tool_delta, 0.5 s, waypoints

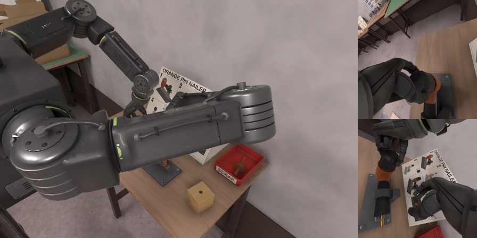R -10 578 651, 0 100 1, -8 -1 100, 31, tips 12 18 104, 20 61 105, 5 61 105, -8 34 55, -18 33 50. L -151 601 724, 26 97 -3, 96 -26 -10, 54, tips 11 -7 104, 20 -73 106, 5 -73 105, -9 -36 47, -18 -35 43. Base. Camera 795, 1 63 78, 100 -1 0

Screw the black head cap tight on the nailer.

R500501500500500500499t500500500m500500500r500500500l500500500 L500500498500497514485t501482499i499510500m500510499r500500500l500500500 B500500500
